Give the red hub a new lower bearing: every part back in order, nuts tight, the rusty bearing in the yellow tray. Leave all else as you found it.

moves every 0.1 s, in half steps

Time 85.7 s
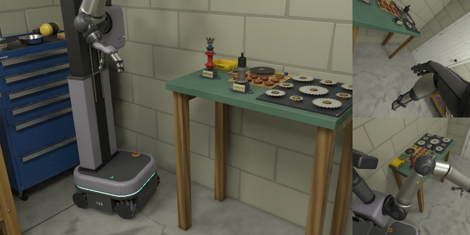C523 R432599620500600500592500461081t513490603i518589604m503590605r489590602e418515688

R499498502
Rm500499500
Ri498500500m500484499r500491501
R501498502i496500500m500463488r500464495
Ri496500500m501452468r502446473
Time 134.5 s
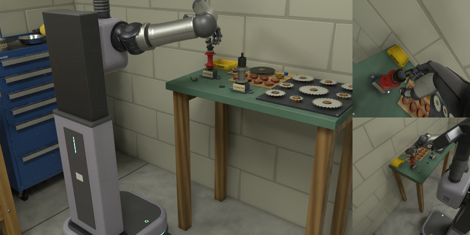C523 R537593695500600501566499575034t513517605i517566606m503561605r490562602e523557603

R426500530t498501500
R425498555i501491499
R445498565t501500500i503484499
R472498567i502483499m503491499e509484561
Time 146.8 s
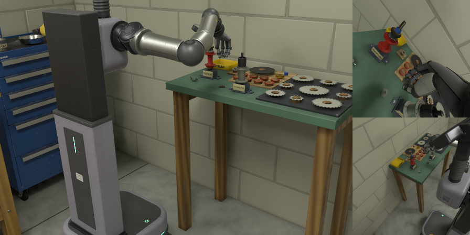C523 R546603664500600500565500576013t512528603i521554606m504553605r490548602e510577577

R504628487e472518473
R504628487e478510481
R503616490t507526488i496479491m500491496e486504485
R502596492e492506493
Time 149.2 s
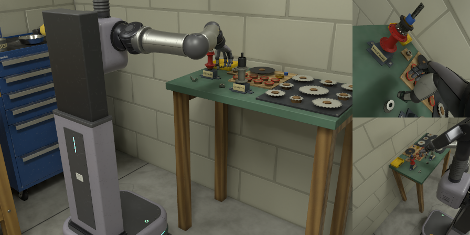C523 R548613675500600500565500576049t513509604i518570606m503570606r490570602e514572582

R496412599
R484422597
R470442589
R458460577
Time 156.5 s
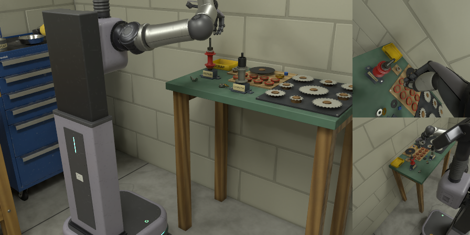C523 R541578682500600500565500576000t512536605i518543606m503542605r490543602e519558593

R511538514t500481500i501518500m500516501r500520500
R513546514t500479500i500520500m500517500
R514548515i499515498m500515499r501510499
R514548515i499509498m500509499r500507499
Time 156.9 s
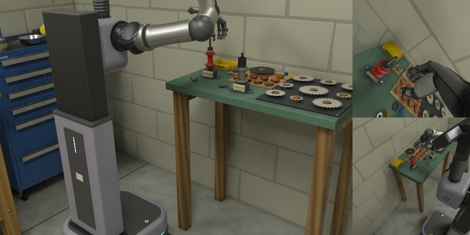C523 R543584684500600500565500576028t512518605i519559607m503558606r489561603e520559593

R514548517r500504500
R514546517t500499500i500502500
R511546518
R508544521
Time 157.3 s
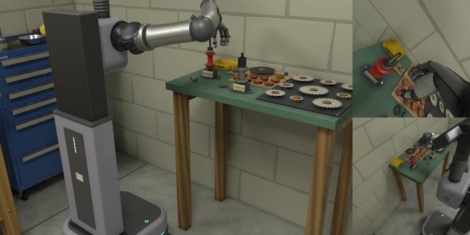C523 R546594687500600500565500576039t512513605i518565605m503565605r489565602e520560595

R502540528
R496532536
R489524543
R483514545
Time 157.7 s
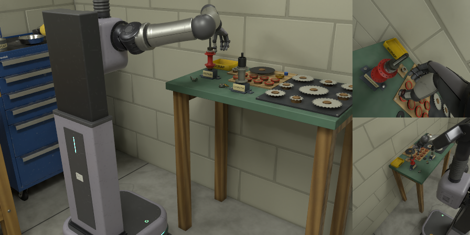C523 R546600692500600500565500576039t512513605i518565605m503565605r490565602e522558599

R466506530
R446500505
R432498497
R425498507
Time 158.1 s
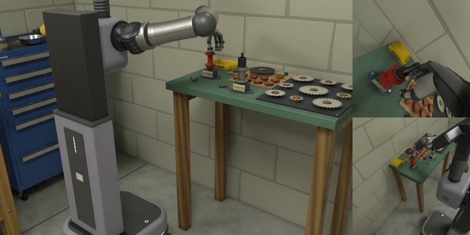C523 R539601695500600500565500576039t512513605i518565605m503565605r490565602e522557601

R426498530
R425498551i501495500e510478551
R433500564i502490500e510476564
R462500564i502488499
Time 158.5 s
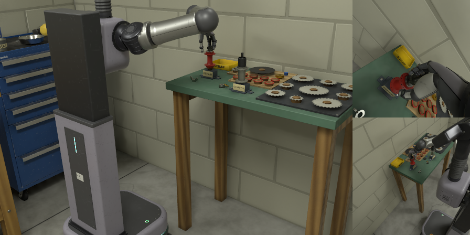C523 R532600700500600500567500575045t512513605i517569606m501573606r489568603e524553608

R512500550i501497500m501492500r502492499
R562498531i501500500m500498500
R583500502i500502500r500499500
R576500475m500501500
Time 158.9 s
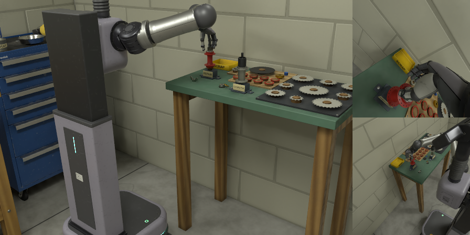C523 R536601707500600500565500576038t512513605i518564605m503564605r490565602e524552614

R539498445i500501500
R500498416
R465500429t494507499
R438500471
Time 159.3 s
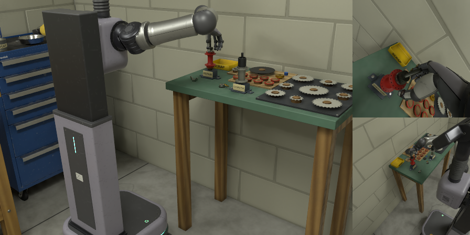C523 R540601698500600500566500576040t513512605i518565605m503565605r489565602e523556603

R428498518t500501500
R424498546e509478548
R439500557i501488500
R467500561i500490500m502490499
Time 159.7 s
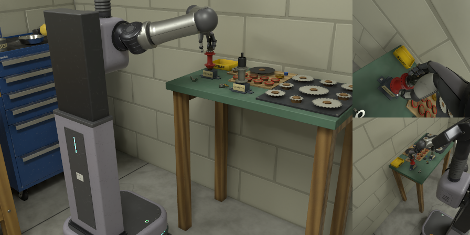C523 R532600700501600500566499575045t512514604i518568605m501574606r488570603e524553608

R512500551i500498500m502491499r502491499
R559498532i500501500m501497499r501494499
R580500503m500501500r500499500
R576500475
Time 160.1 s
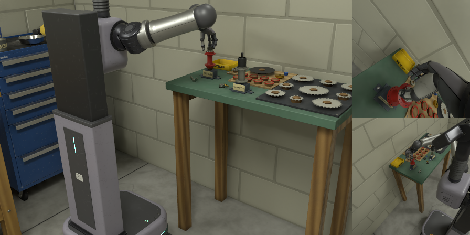C523 R536601707500600500565500576038t513514605i518564605m504564605r490565602e524552614

R541498445
R499498418
R465500429t492507499
R438500471t497503500
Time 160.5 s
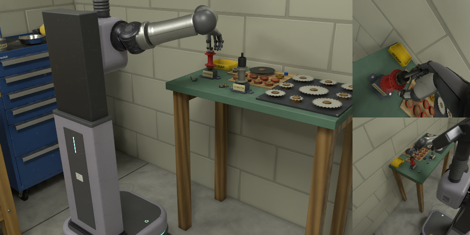C523 R539601696500600500565500576040t513513605i518565605m503565605r489565602e523556603

R427498516t500501500
R424498546e509480548
R439500557i501488500m500499500e509476561
R467500561i501490500m502490499
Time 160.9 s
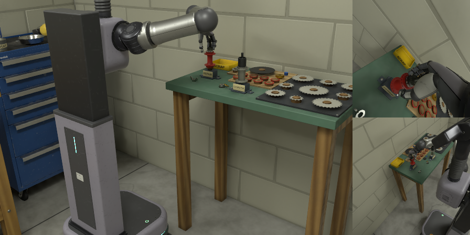C523 R531600700500600500566500575045t512514605i518568605m502575606r488570603e524553608

R512500550i500498500m501490499r502491499
R561498533i500501500m501498500r501494499
R582500504r501499500
R576500475r500501500
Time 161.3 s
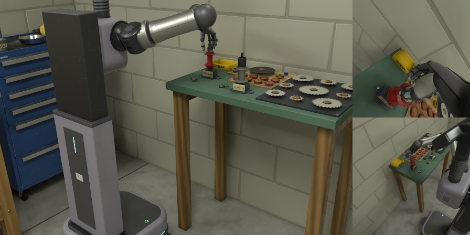C523 R536601707500600500565500576038t513514605i518564605m504564605r490564602e524551614

R539498445m500501500
R498498416t494502500
R465500429t491507500
R438500471t497503500
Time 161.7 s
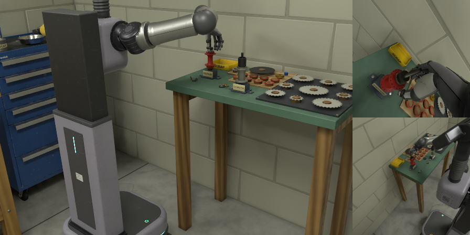C523 R539601696500600500565500576039t513513605i518565605m504565605r489566602e523556603

R428496518t500501500e503492518
R423498548
R437500558i501488500
R467498561i500489500m502490499
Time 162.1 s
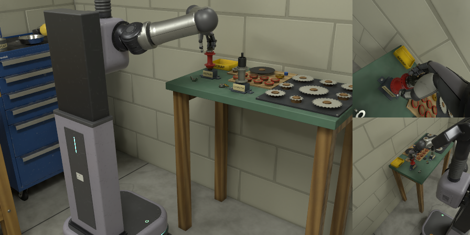C523 R530600701500600500566500575042t512514605i517566605m503571606r488574602e524553608

R515498548i500497500m501492499r502491500
R562498531i500501500m500498500r501494500
R582500504r500498500
R576500477m500501500
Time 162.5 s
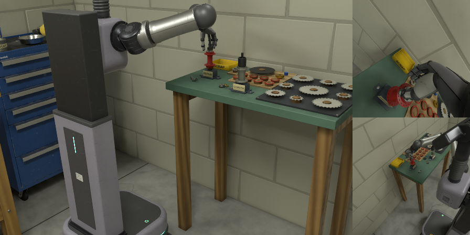C523 R536600707500600500565500576038t512514605i517564605m504564605r490565602e524551614

R539498445m500501500r500501500
R499498418
R464500431t494508499
R435500472t498503499
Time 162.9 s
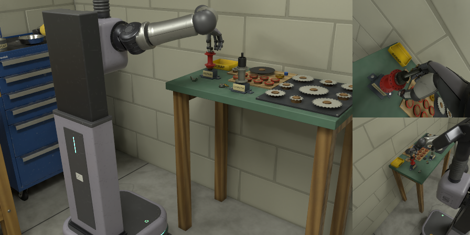C523 R539601696500600500565500576039t513513605i517565605m504565605r490565602e523556603

R426496518t500501500e504492516
R424498546
R439500557t501499500i501488500
R468498559i501491500m502490499
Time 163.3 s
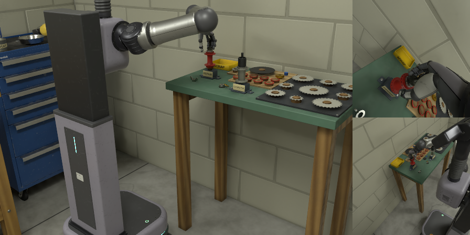C523 R531600700500600500566499575044t512514605i517568605m502573606r488571603e524553608

R514500550i501498500m501492499r502490499
R561498533m500498500r501493499
R582500504i500502500r500498500
R576500475m500501500r500501500
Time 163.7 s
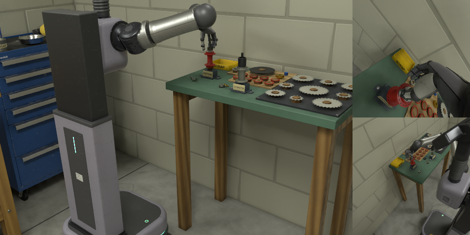C523 R536600707500600500565500576038t513514604i518564605m504564605r490564602e524551614

R553498455
R532498447t495503500m500501500
R519500458t494509500
R505500476
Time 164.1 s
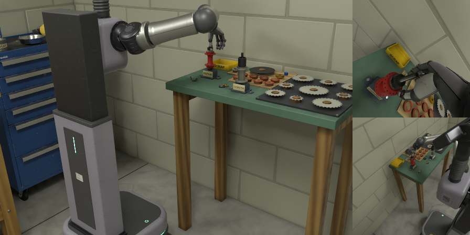C523 R543600700500600500565500576041t513511604i518565605m504565605r490566602e523555606

Rt500502500
Rt501500500
hold
hold
hold
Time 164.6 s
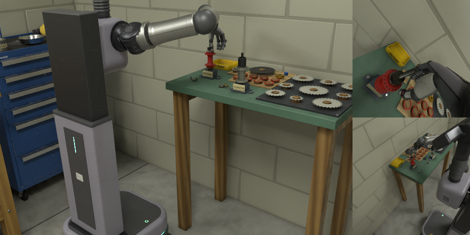C523 R543600698500600500565500576039t513514604i518565605m504565605r490566602e523555605

hold
hold
R476496482
R455496468
R435496481
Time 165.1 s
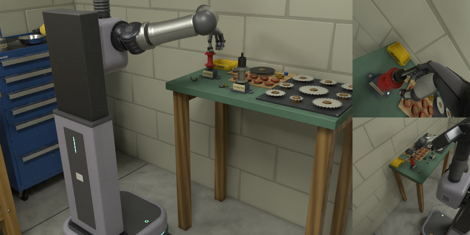C523 R542600697500600500565500576039t513514604i518565605m504565605r490566602e523556602

R429496508e502498507
R429498537
R430498554i501491500
R449498560i501486500
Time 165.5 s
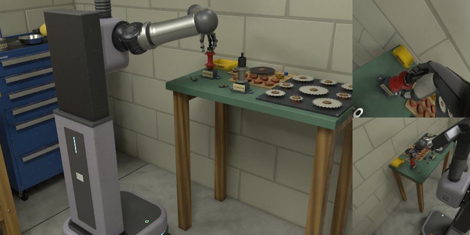C523 R532600700500600500566500575045t513514604i517569605m502574606r488570602e523554606

R485500556i500494500m501489499
R536500542i500499500m500496499r501491500
R575500522i500501500m500499500
R582500491i500502500r500499500
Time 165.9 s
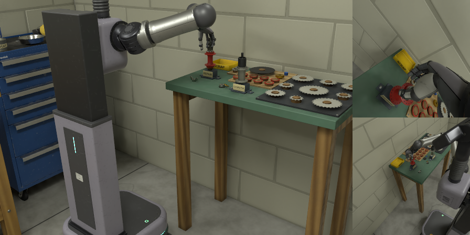C523 R534600707500600500565500576038t513514604i517564605m503564605r490565602e524551614

R565500463
R522498432r500501500
R485498418t494506500
R451500446t496506500
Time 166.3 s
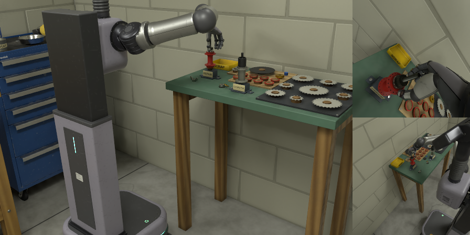C523 R540600698500600500565500576040t513512605i517565605m503565605r490565602e523555605

R430498490t499502500
R426498532e507488531
R428498554t501499500i501491500e509474553
R449500560i501487500e508476563
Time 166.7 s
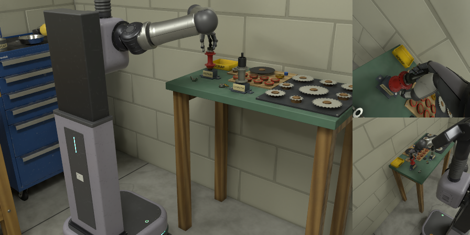C523 R532600700500600500566499575045t512514605i517569605m502575606r488569602e523554606

R483500558m502489499
R536498542i501499500r501491500
R575498522i500501500m500499500r500497500
R582500491i500502500r500499500
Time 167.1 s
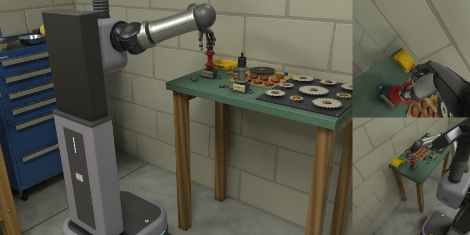C523 R534600707500600500565500576038t513514605i518564605m504564605r490565602e524551614

R570500467502500501500m500501500r500501500
R550504452510500509500
R543512448519500520500t492505500
R535522452527500529500t493510499
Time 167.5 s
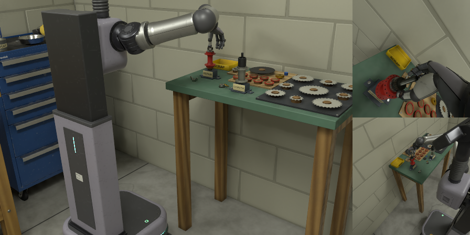C523 R544600701495600504565500576042t514511605i518565605m504565605r489565602e523556606

R523526459528500533500t498504499
R511524470528500533500t500501500
R504524478528500533500
R500526485530500532500
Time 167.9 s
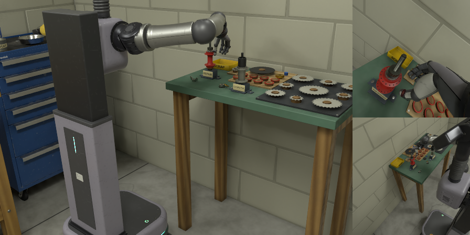C523 R546604696478596518565500576038t512514604i518565605m504565605r490565602e522563596

R499530489530500532500
R495530494530500534500t501500500
R492530498528500533500
R486526506524502526500
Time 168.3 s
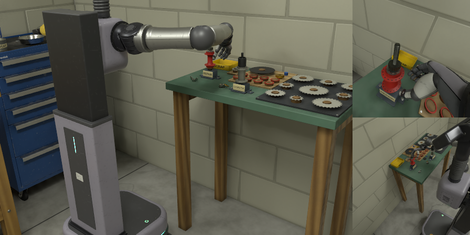C523 R545609695460585534565500576039t512514605i518565605m504565605r490565602e520567592

R479524515518502518500
R470518524
R464512529505500506500
R465508527
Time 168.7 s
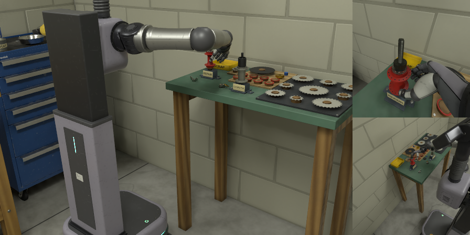C523 R541613698452577542566499576039t513514605i518565605m504565605r490565602e520568593

R470506523
hold
R489500507
hold
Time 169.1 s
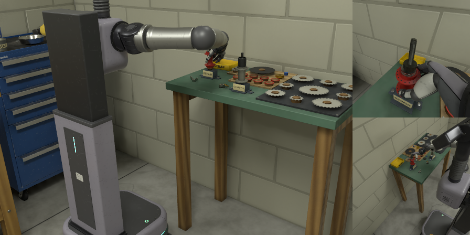C523 R538614701451576543566500576039t513514605i518565605m504565605r490565602e521568594

hold
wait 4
Rt500505500i500495500m500495500r500495500
hold
Rt500505500i500495500m500495500r500495500
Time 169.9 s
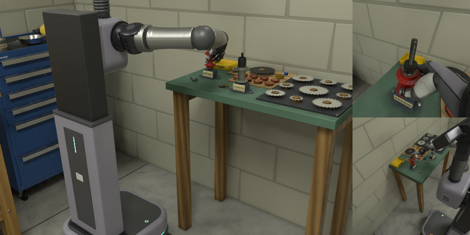C523 R537614701451576542565500576032t513517605i517562605m504562605r490562602e521568594

Rt500505500i500495500m500495500r500495500
Rt500504500i500495500m500495500r500495500
Rt500504500i500495500m500495500r500495500
Rt500505500i500501500m500495500r500495500
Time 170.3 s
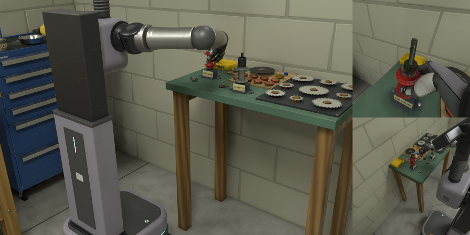C523 R537614701451576542565500576023t513521605i517557605m504556606r490556602e521568594

Rt500500499m500497500r500495500
Rt500508498i500495499m500498499r500495500
Rt501516495i500490497m500496497
Rt502522493i500487496m500494497
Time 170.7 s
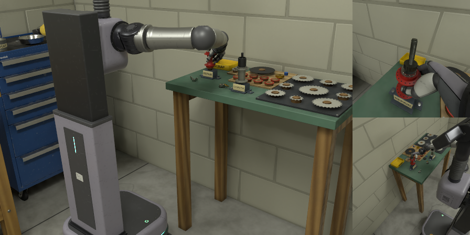C523 R537614701451576542565500576020t513523604i518556605m504555605r490551602e521568594

Rt502520493m500493497
R499496502t502520493i499489497
R499490502t501516495i499491498m500494498
R499482502t501513496i499492498
